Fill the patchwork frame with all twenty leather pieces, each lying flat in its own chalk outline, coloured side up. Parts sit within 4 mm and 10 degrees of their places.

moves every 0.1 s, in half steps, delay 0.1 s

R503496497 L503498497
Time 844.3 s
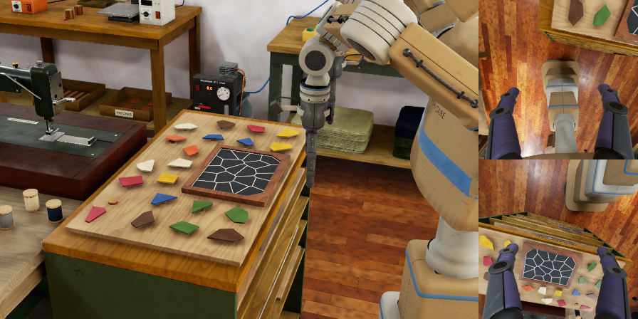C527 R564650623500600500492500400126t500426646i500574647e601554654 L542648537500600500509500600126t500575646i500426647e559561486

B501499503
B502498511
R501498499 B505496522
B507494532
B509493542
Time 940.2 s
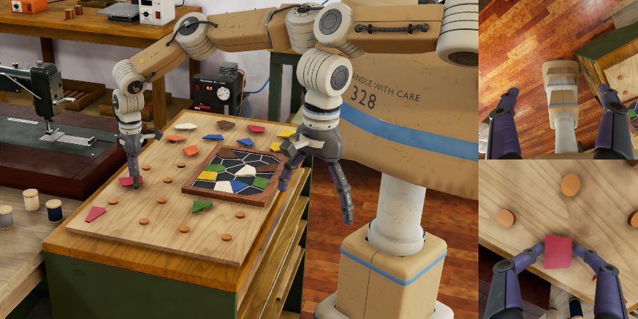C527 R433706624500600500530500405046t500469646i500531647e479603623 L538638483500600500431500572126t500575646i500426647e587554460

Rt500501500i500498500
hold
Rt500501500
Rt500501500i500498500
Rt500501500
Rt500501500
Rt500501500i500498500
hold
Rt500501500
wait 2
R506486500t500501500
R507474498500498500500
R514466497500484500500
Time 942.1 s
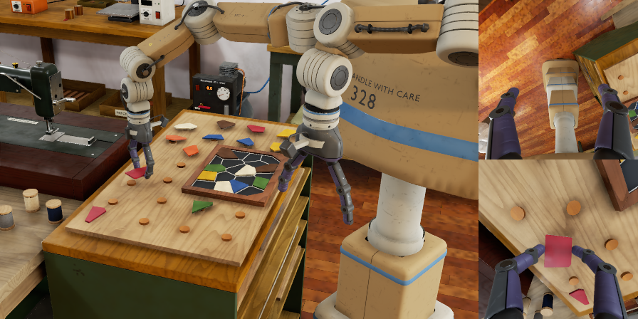C527 R442697623499600501571501429042t500471646i500530647e486595637 L538637483500600500431500572126t500575646i500426647e587554460

R565496492499402499500
R566496494500402497500
R562496492501404499500
R565498492500402500500
R565498492499402499500
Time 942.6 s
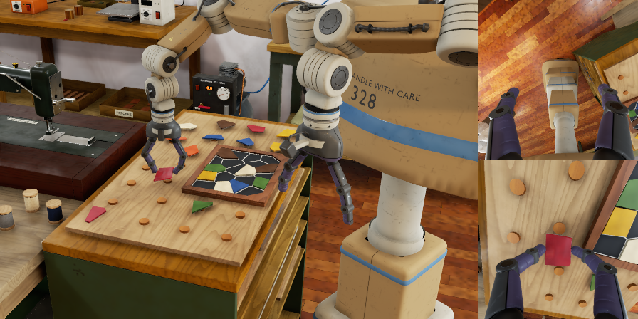C527 R458696621499600501599501511041t500471646i500529646e494592646 L538638483500600500431500572126t500575646i500426647e587555460

R566496494500402500500e522494521
R565496492500402500500e523496519
R563498494500406500500e519496518
R555502494500416500500e513496512
R547504494499428499500e506496508
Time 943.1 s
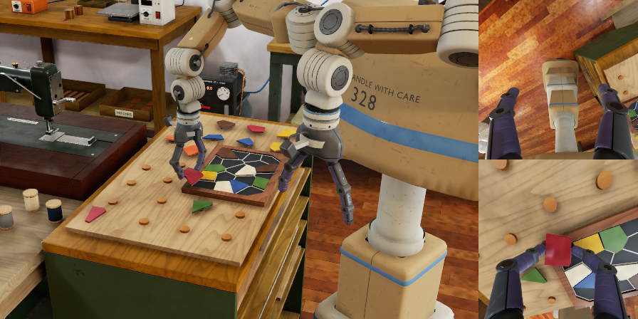C527 R474696619499600500554500584041t500471646i500529646e500590651 L538637483500600500431500572126t500575646i500426647e587555460

R535508495500448497500e500500503
R523508496500470500500
R511504500500488500500
R504498501500496500500
R503496500
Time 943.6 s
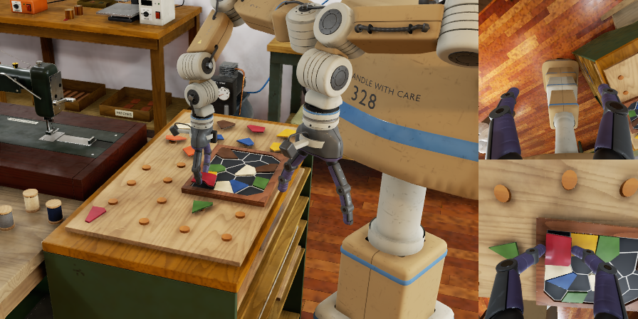C527 R480699618499600500524500597041t500471646i500529646e501590651 L538638483500600500431500572126t500575646i500426647e587555460

hold
hold
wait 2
R501498499
hold
hold
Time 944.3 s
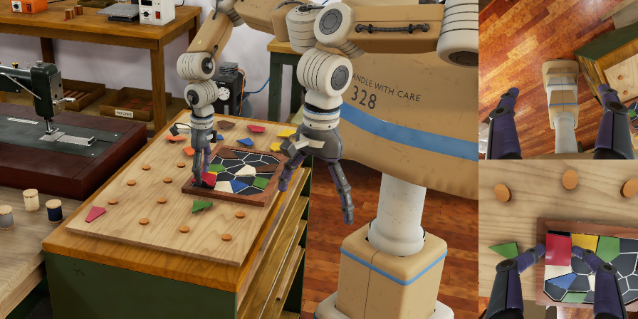C527 R480699618500600500523500597041t500471646i500529646e501590651 L538638483500600500431500572126t500575646i500426647e587555460

hold
R501504501
R500510503
R501510501
R501508499
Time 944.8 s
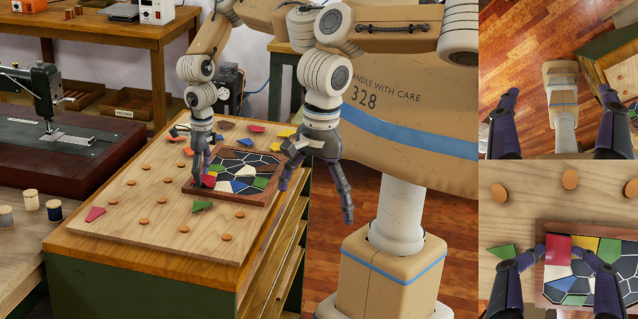C527 R480701618500600500524500597041t500471646i500529646e500590651 L538638483500600500431500572126t500575646i500426647e587555460

hold
hold
hold
Ri500499500
Rt500501500i500499500
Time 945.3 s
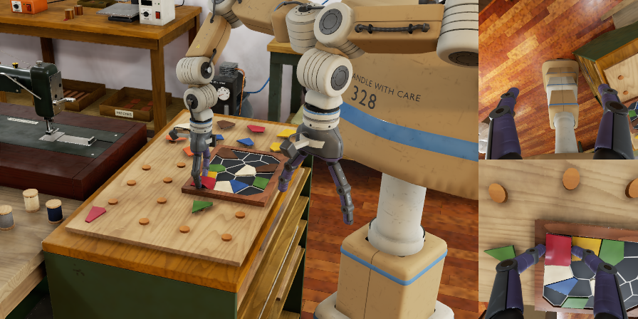C527 R480702618500600500523500597041t500471646i500529646e499591650 L538638483500600500431500572126t500575646i500426647e587555460

Rt500498500i500502500
Rt500497500i500503500
hold
Rt500498500i500501500
R503494500
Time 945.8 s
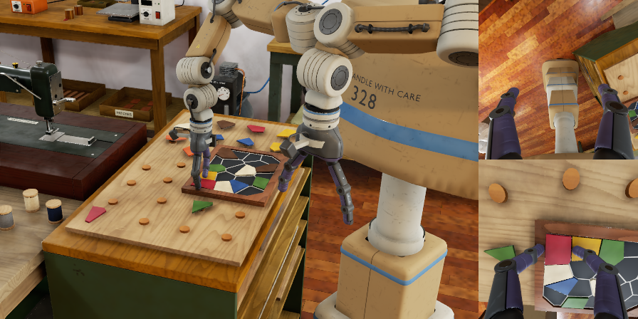C527 R480702618500600500524500597047t500468646i500532646e499591650 L538638483500600500431500572126t500575646i500426647e587555460

R503492500
R503486500
R503480500
R503482500
hold
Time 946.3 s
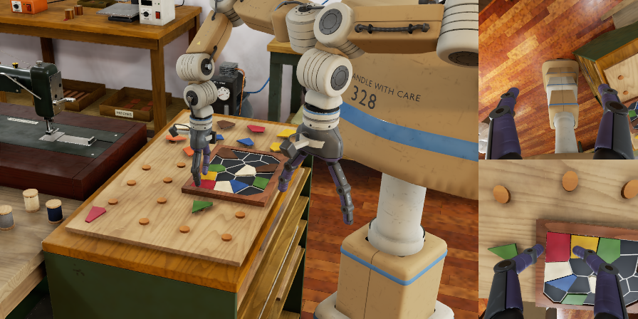C527 R480699618499600500524500597047t500468646i500532646e500590651 L538638483500600500431500572126t500575646i500426647e587555460

R503494500
hold
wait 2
L504502501
R503496500e504510504 L503508500e496514504
Re509516505 L504514498e497520503
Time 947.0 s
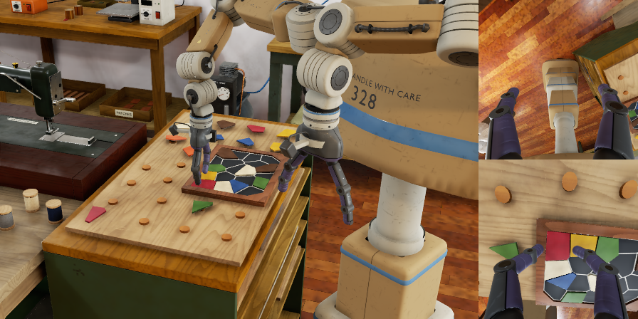C527 R480698618500600500524500597047t500468646i500532646e501590651 L538638483500600500431500572126t500575646i500426647e586555460

Re510520507 L506518500e497524503
Re510520507 L504520501e497528503
Re510524507 L504528501e494534503
Re512528508 L503530500e494536503
Re513530507 L503534500e496538502
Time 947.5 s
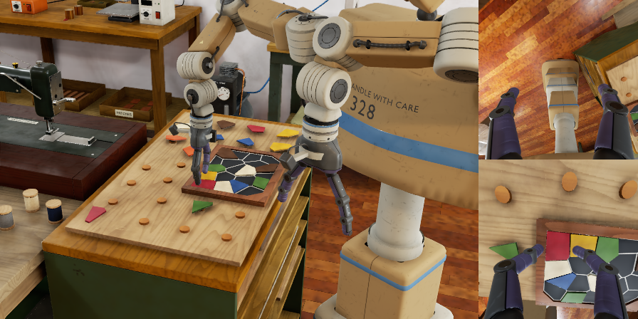C527 R480698618499600500523500597047t500468646i500532647e505596654 L538645483500600500431500572126t500575646i500426647e586564459

R501496499e513530507 L503536500e496542502
Re511532505 L506540500e496544502
Re511534505 L506540500e496544502
Re511536505 L503542500e496544502
Re509534505 L503542500e496546502
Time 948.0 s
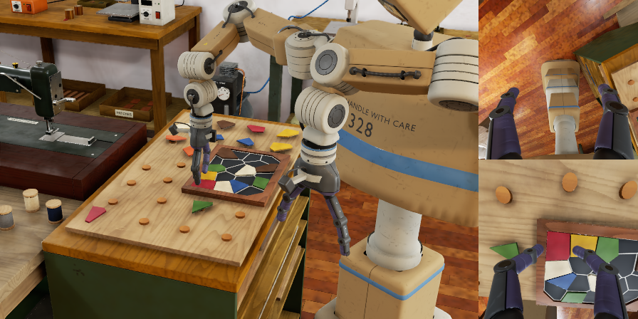C527 R480698618499600500524500597047t500468646i500532646e508603656 L538655483500600500431500572126t500575646i500426647e586573459

R503496500e507536504 L503542500e496546502
Re506538503 L503540500e496546502
Re504538501 L503538500e496544502
Re504534501 L504538501e496544502
Re503526500 L504534501e497540503
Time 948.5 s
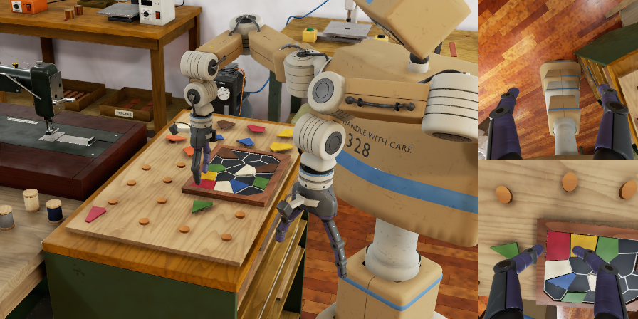C527 R480698618499600500524500597047t500468646i500532646e511612657 L538667483500600500431500572126t500575646i500426647e585585458

R503498500e501520499 L504530498e497538503
Re500512497 L504526498e497534503
R503498500e500506497 L503520500e497528503
L504518501e496524502
L504512501e496518502
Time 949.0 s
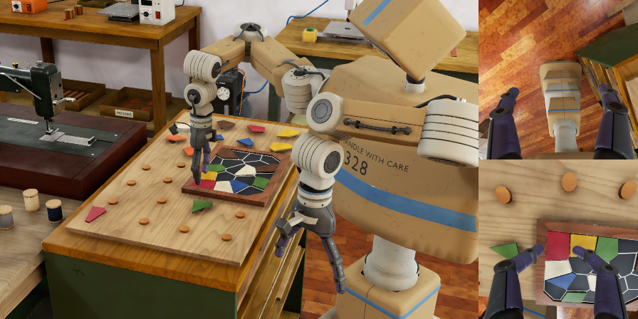C527 R480698618499600500524500597047t500468646i500532646e513617657 L538675483500600500431500572126t500575646i500426647e585595458

L503506500
hold
hold
hold
R503486500
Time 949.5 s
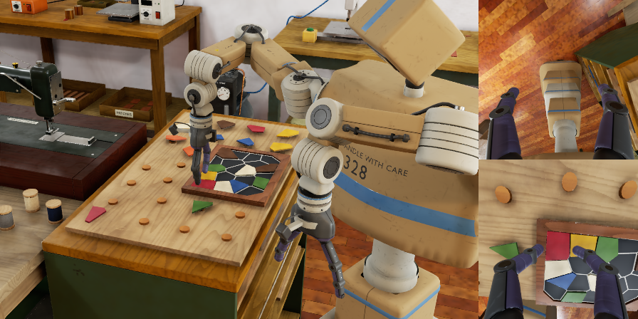C527 R480698618500600500524500597047t500468646i500532647e513618657 L538677483500600500431500572126t500575646i500426647e585596458

R503472500
R503462500
R504460498
R504468498e505464491
R503480500e504474493
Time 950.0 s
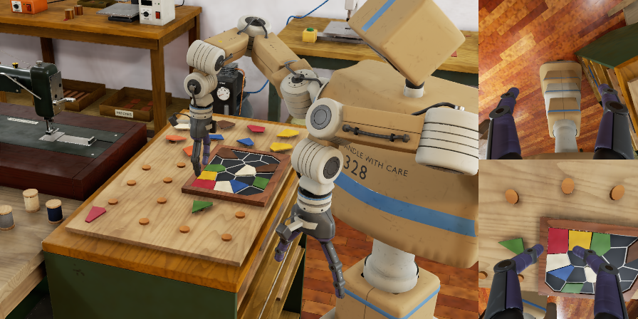C527 R480690618499600500524500597047t500468646i500532646e515610656 L538677483500600500431500572126t500575646i500426647e585597458

R503490500
hold
R503496500
hold
B501501500
B507505502
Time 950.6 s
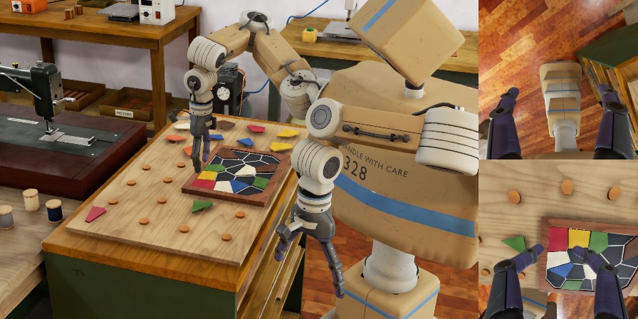C527 R480689618500600500524500597047t500468646i500532647e515609656 L538677483500600500431500572126t500575646i500426647e585597458

L504500498 B516512505
B522517507
R501496493 B520516506
B511509503
hold
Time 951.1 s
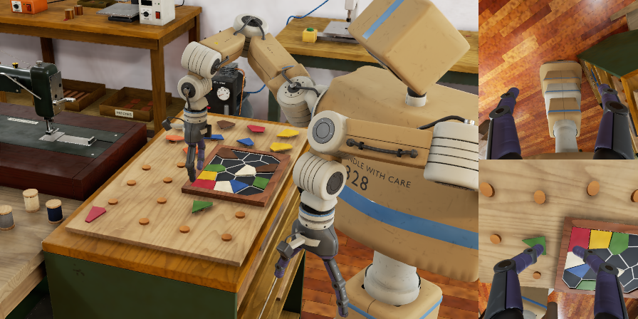C527 R477689604500600501522499598047t500468646i500532647e512609645 L538678470500600501429500571126t500575646i500426647e585597447

hold
hold
hold
hold
hold
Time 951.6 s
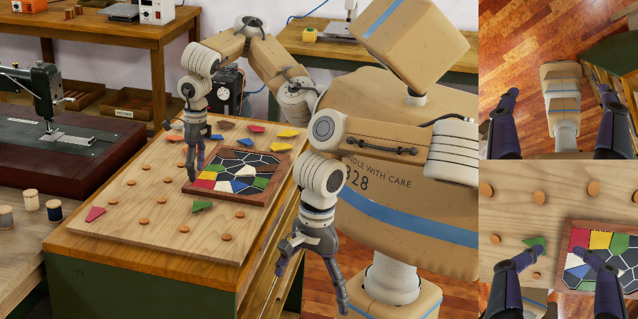C527 R477689605500600500522500598047t500468646i500532646e511609644 L538677471500600500429500571126t500575646i500426647e585597447

hold
hold
hold
hold
R503490500e499490499 L503492500
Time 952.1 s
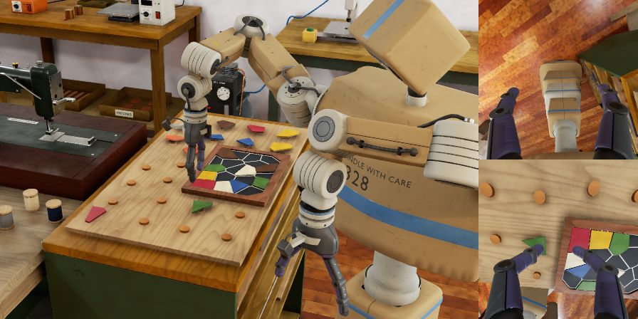C527 R477689605500600500522500598047t500468646i500532647e512609644 L538677471500600500429500571126t500575646i500426647e585597447

R503480500e501468496 L503480500e497486503
R503468500e501448493 L504466501e497474503
R504456498e501442493 L506458500e499464504
R503446500e503438494 L503448500e499456507
R504448501e501442496 L503448500e499456507
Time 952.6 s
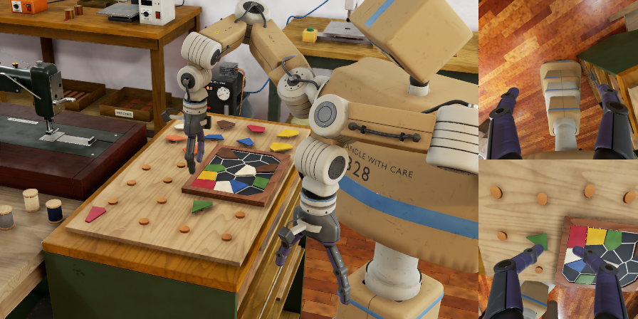C527 R477680605500600500522500598047t500468646i500532647e513596642 L538668471500600500429500571126t500575646i500426647e585589447

R503450500e501444496 L503450500e497456506
R503454500e498450496 L503456500e499460504
R503458500e497454497 L504460501e497462503
R503454500e498450496 L504456501e499460504
R503456500e498452496 L503456500e499460504
